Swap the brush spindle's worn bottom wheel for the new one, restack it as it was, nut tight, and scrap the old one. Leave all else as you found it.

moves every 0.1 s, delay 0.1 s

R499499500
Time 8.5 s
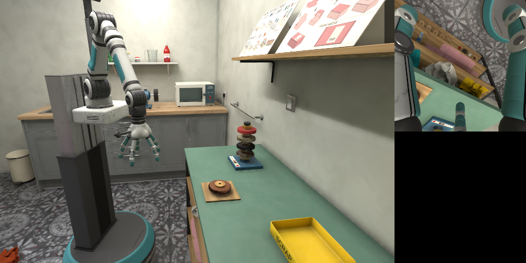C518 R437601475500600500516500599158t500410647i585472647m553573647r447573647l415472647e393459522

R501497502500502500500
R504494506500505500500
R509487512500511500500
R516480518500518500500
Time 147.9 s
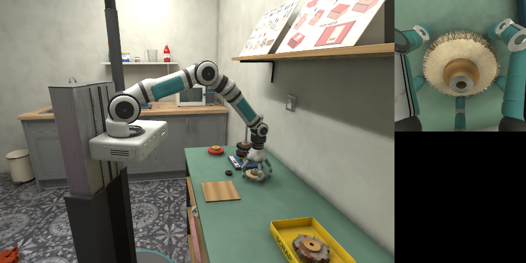C518 R578645512500600500594500534121t500431647i565479647m540556647r460556647l435478647e507512486

hold
Rt500507500i498501500m498498500r502498500l502501500
Rt500508500i496501500m498497500r503496500l504502500
Rm498497500
Rt500501500i496501500m498496500r503496500l504501500
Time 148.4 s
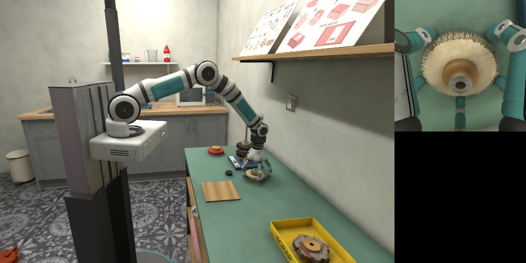C518 R578645512500600500594500534114t500438647i563479647m539554647r461553647l437480647e507512487

Rt500495500i496502500m497496500r503496500l504501500
Ri496502500r503496500l504501500
Ri496502500m497496500r503496500l504502500
Ri496501500m497496500r500500499l504502500
Ri501500500m500501500r499500500l500500499
Rt500508500i492503500m495493500r505493500l508503500
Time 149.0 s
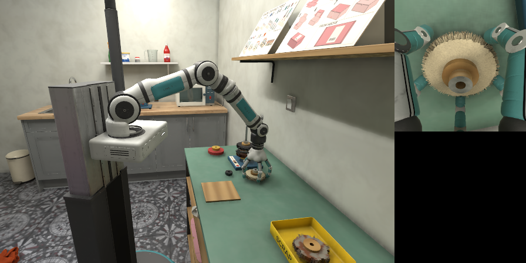C518 R578645512500600500594500534110t500433647i558481647m536549647r464550646l442481647e507512487

Rt500517499i480507498m488483498r513482498l520507498
Rt500525497i468511493m480473493r520473493l532511493
Rt500524496i465512491m479471491r521471491l534512491
hold
hold
Ri466511492l533511492
Rr521472492
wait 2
R499494499
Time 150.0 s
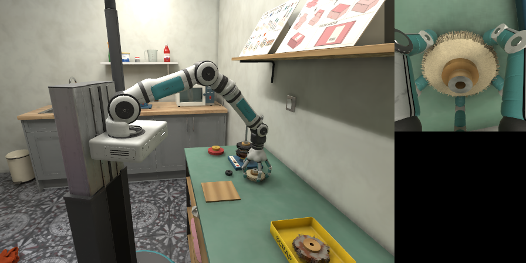C518 R578645512500600500594500534102t500440647i557482647m535547647r466547646l444481646e507512487

R499487499
R497476500
R494466502
R490456507500498500500
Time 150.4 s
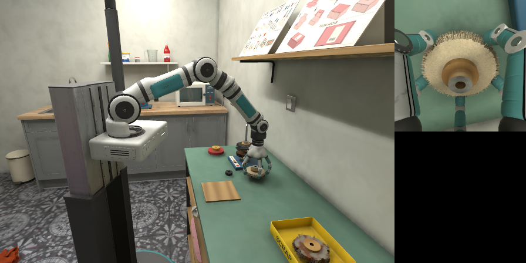C518 R577638512500600500594500534102t500440647i557482647m535547647r466547646l444481646e506509486

R485450510500496500500
R483448512500496500500
R482448513500496500500
R483448512500496500500
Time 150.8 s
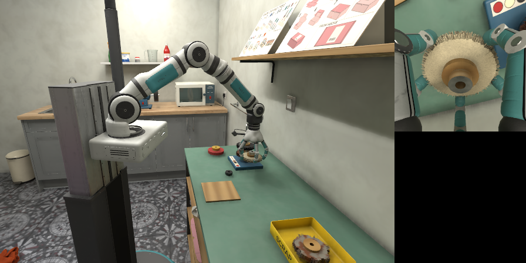C518 R572617517501600500592499538102t500440647i557482647m535547647r466547646l444481646e497494486

R482448512500496501500
R482448512500496501500
R483448513500496500500
R486449518500495500500
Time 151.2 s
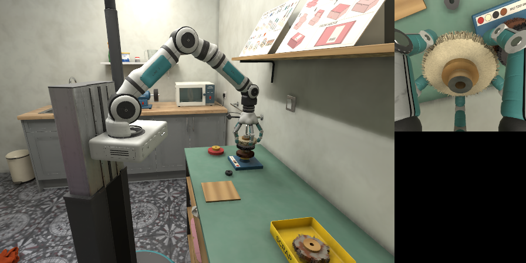C518 R565596522500600500590500544102t500440647i557482647m535547647r466547646l444481646e486481485

R490453524500495501500
R500463533500495501500
R510475541500495500500
R517487546500495500500
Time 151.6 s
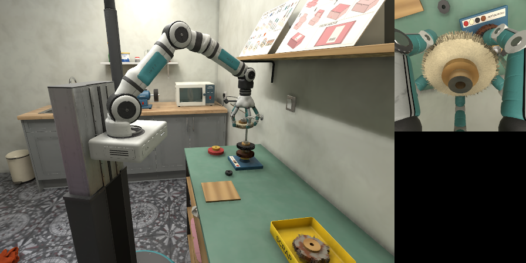C518 R563578534500600500586500550102t500440647i557482647m535547647r466547646l444481646e480476487

R520495546501496500500
R518498538501497500500
R513499528501498500500
R507500516
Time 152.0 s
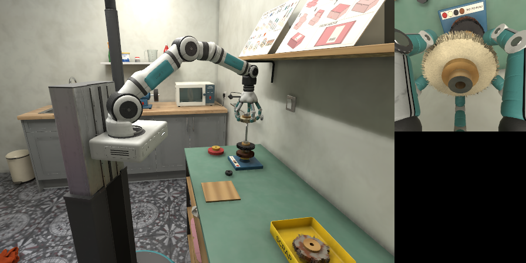C518 R571576553499600500583500555102t500440647i557482647m535547647r466547646l444481646e487488496

R502501507
R500500501
R499499499500499499500i466510492r521473492l533512492
R499499499
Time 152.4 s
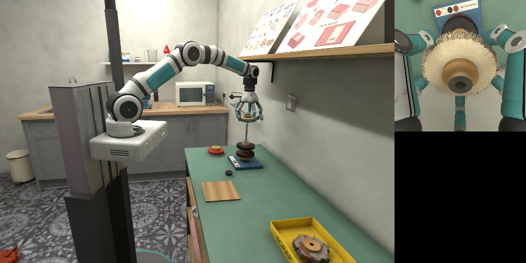C518 R572577556500600500583500555102t500440647i557482647m535547647r466547646l444481646e489493499

hold
hold
R499501499
R499504499
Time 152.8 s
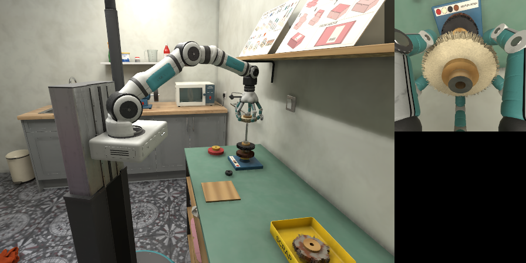C518 R572577556500600500583500556102t500440647i557481647m535547647r466547646l444482646e489493499

R499504499
R499503499
R498503499
R498504498
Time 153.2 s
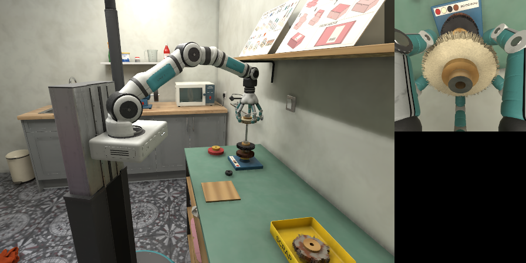C518 R573580556500600500583500556102t500440647i557481647m535547647r466547646l444482646e490494500

R499505499
R499506499
R499505499
R498503499
